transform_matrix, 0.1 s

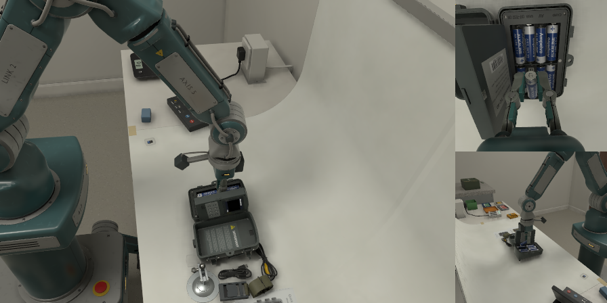R 463 -41 85, -2 -1 -100, -3 100 -1, 13. Base. Camera 348 -557 742, 16 69 -71, 98 -17 6
matrix: -1.000 -0.027 -0.015 0.463 -0.027 1.000 -0.007 -0.041 0.015 -0.007 -1.000 0.085; gripper: 0.013
base: 0.000 0.000 0.000

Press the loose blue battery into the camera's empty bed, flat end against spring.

matrix: -1.000 -0.028 -0.015 0.463 -0.027 1.000 -0.007 -0.040 0.016 -0.007 -1.000 0.085; gripper: 0.008
